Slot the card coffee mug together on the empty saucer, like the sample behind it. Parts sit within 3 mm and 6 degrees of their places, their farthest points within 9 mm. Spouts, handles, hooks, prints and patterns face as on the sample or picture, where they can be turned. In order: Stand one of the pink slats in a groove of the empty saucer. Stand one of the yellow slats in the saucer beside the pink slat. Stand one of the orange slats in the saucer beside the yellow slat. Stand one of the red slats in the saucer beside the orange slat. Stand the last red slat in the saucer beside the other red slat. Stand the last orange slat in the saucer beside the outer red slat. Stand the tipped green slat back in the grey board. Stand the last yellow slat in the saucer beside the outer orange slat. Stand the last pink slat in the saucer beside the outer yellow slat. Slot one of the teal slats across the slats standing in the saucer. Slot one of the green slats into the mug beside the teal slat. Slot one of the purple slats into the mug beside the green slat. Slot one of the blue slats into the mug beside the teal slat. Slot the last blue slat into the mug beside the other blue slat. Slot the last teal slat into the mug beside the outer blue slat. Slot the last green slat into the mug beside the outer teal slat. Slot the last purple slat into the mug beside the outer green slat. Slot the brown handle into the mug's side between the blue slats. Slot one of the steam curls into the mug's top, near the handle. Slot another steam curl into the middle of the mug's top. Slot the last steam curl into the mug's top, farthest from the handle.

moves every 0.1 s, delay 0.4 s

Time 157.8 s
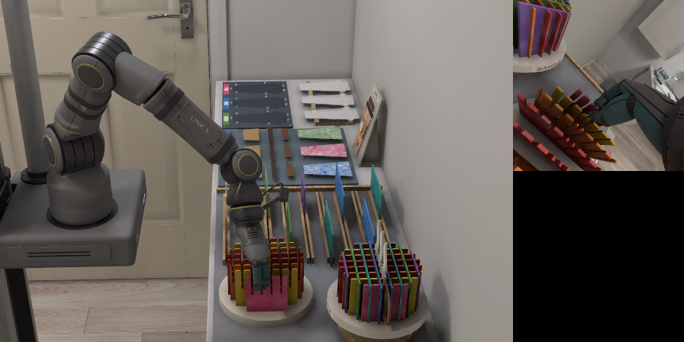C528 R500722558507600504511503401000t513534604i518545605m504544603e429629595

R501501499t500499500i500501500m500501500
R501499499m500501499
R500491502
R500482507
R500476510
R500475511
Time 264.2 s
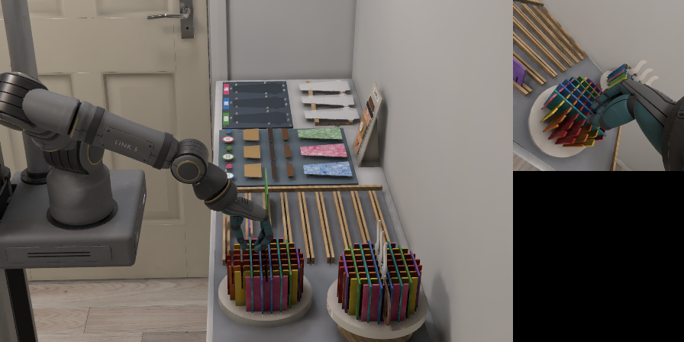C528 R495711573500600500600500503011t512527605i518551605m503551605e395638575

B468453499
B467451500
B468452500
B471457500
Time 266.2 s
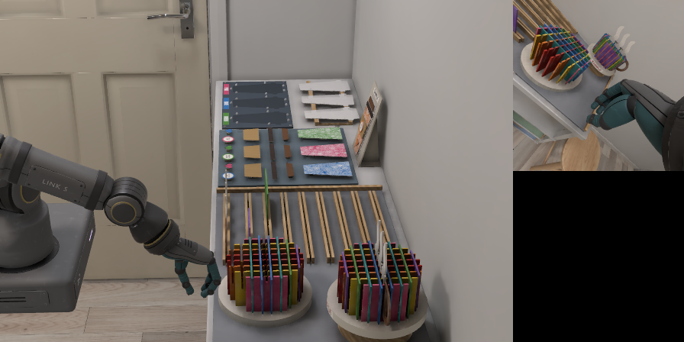C528 R473711542500600500600500503011t512527605i518551605m503551605e374635541

R520500571
R520501572
R520502571
R520502571e530493542
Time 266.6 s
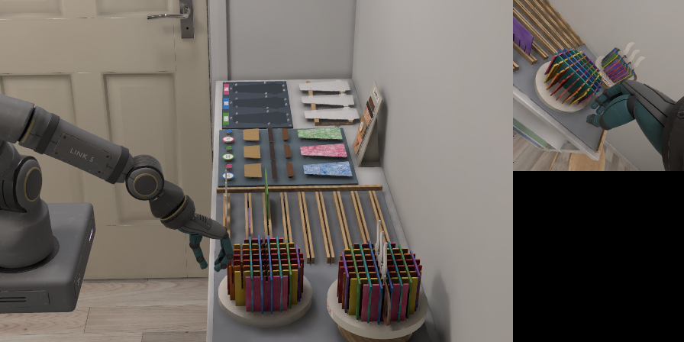C528 R479710565500600500600500503011t512527605i518551605m503551605e384626553

R520503571e531498533
R520504572e533504523
R520506572
R520508572
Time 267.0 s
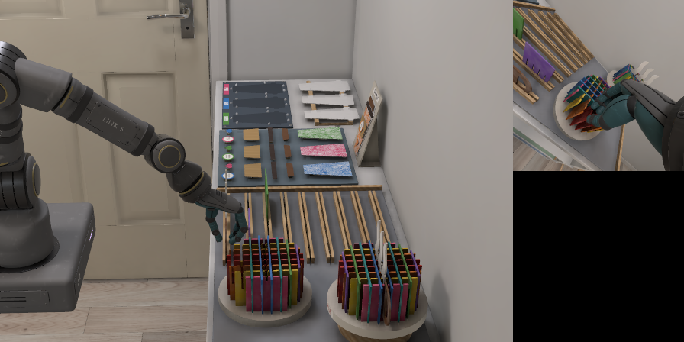C528 R485711587500600500600500503011t512527605i518551605m503551605e394621569

R519509572
R519510572
R519510572
R519510572e546528522
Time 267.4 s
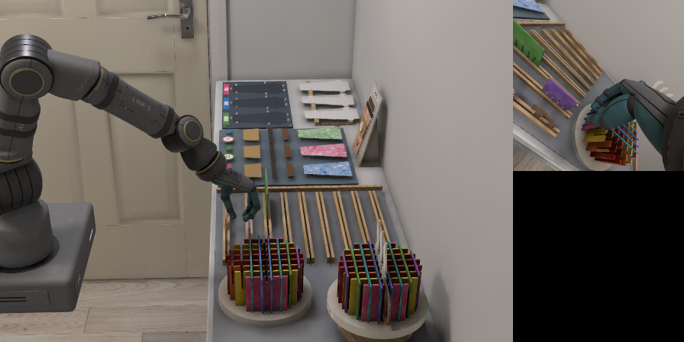C528 R491712606500600500600500503011t512527605i518551605m503551605e405623575

R519510571
R518509568500500500500
R517509564
R514507553
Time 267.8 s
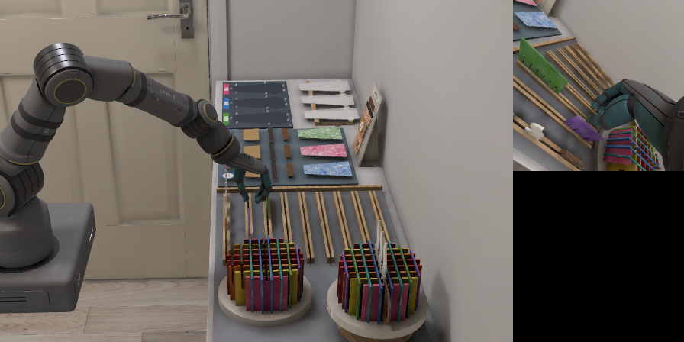C528 R497715629500600500600500503011t512527605i518551605m503551605e419630581

R510506539
R506503523
hold
hold
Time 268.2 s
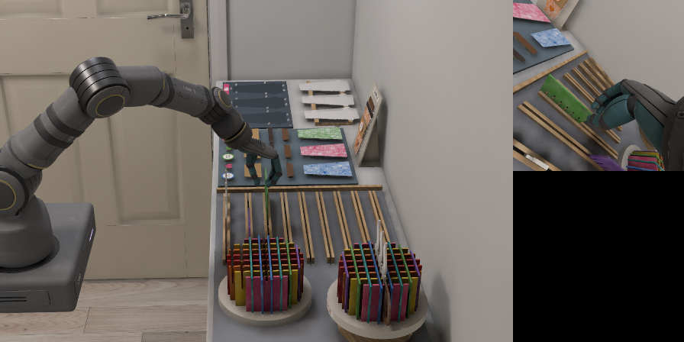C528 R503719651499600500600501503011t512527605i518551605m503551605e430640590

hold
hold
hold
hold
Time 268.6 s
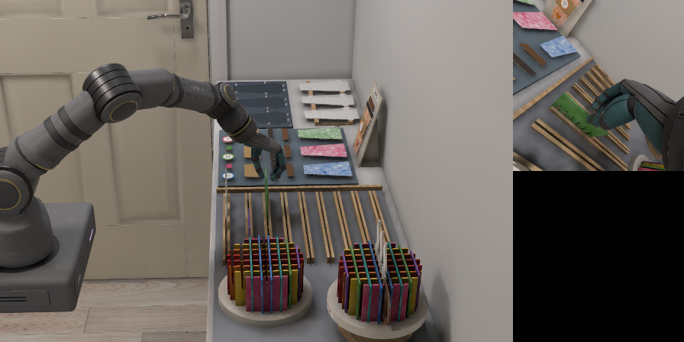C528 R504719656500600500600500503011t512527605i518551605m503551605e433643594

hold
R500498499
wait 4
R500508499
R499516499
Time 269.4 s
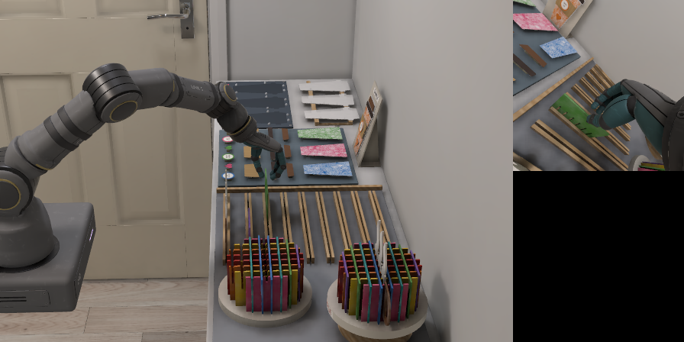C528 R504719656500600500600500503011t512527605i518551605m503551605e433643594

R499522499
R499522499
R499516499
hold
hold
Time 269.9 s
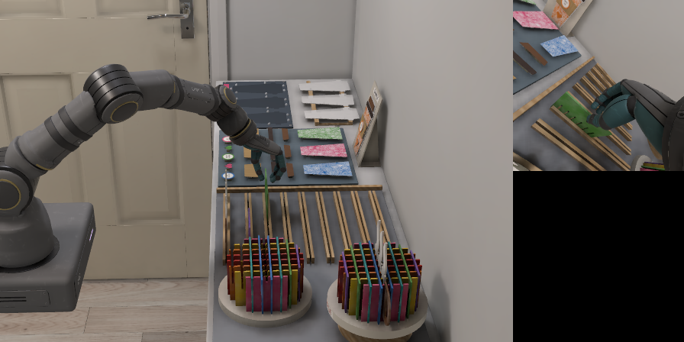C528 R504723655500600500600500503011t512527605i518551605m503551605e433644595

hold
hold
Rt501507499i500493499m500494500
Ri500492499m500492499
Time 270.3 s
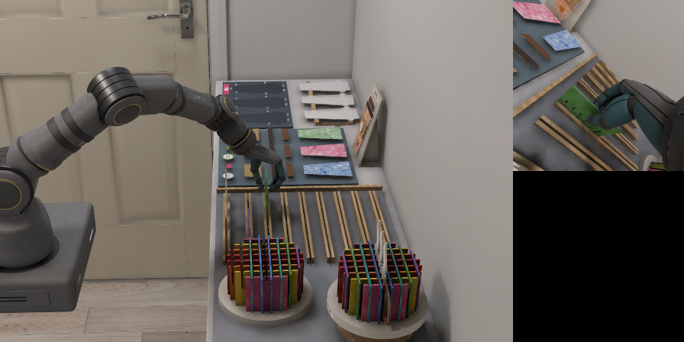C528 R503727655500600500600500503011t512527605i518551605m503551605e434645596

hold
hold
Rt500505499i500496499m501497498
Rt501507499i500495499m501496498
Rt501510498i499494499m501495497
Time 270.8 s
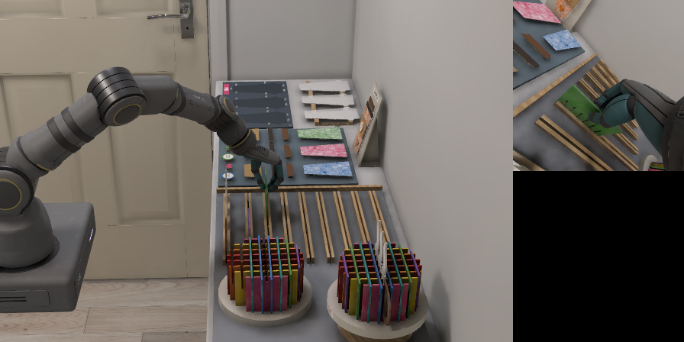C528 R503727655500600500600500503001t513532604i518545605m503545605e434645596

Rt501512497i499494498
Rt501513496i499494497m500494496
Rt501514495i499496498
hold
hold
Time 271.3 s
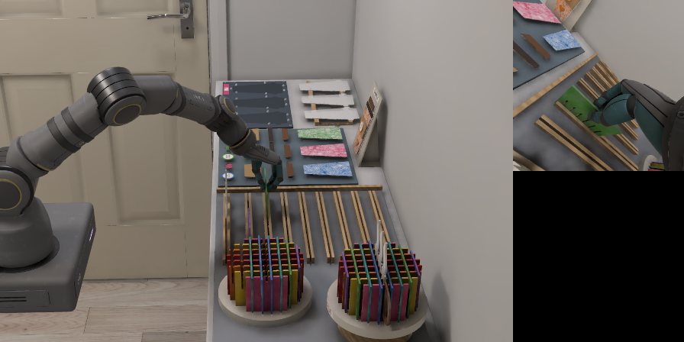C528 R503727655500600500600500503000t513533605i518544605m504544604e434645596

R500490499e500498496
R500479499e497494494
R500463497e492488491
R500452493t499501498i502497498m500498500e487483489
R497451478t499502497e481476480
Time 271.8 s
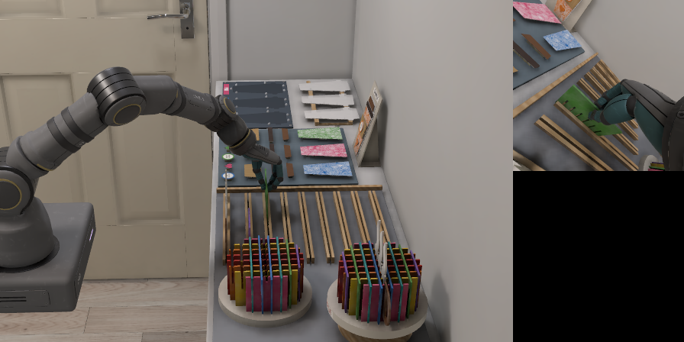C528 R503727655500600500600500503000t513534605i517545605m504545604e434645596

R494456461t499503496m500497500e475470472
R491466444t500506496i500495497e469468465
R489474434t500509497i499495498m500496499
R489480430t501512498m500496498
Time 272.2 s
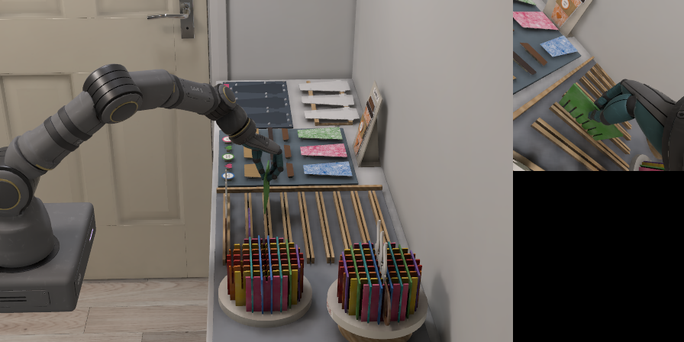C528 R503714654500600500600500503000t513532604i518545604m504545604e431640592

R489483429
R489486428
R488488428i499499500m500500499e459482478
R488490427i498498500m501500498
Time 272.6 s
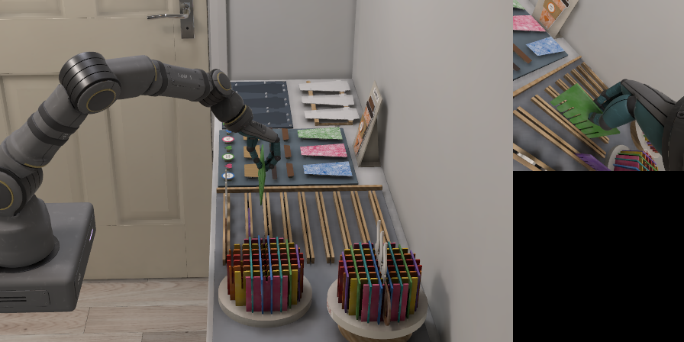C528 R501705638500600501600500503000t512532603i519543604m503544605e420630581

R489492427i498497500m501499497
R489494426i498493498m501497496
R489496426i499490497m500495497e471497478
R489498428i500487495m500493497e475501472
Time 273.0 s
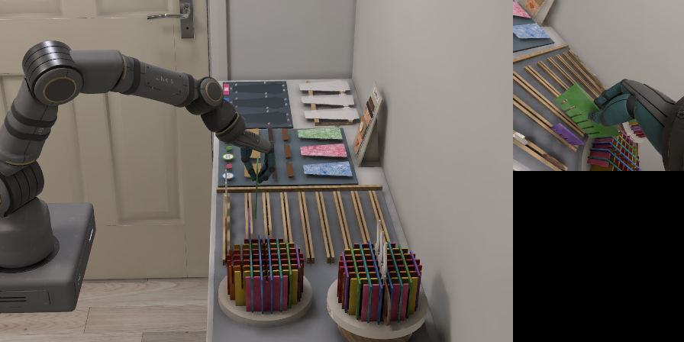C528 R497700613500600501600500503000t513535604i518546605m503546605e407624574

R490499432500499500500e478505468
R492499444e483506472
R494499458e487506478
R496499474e492504487
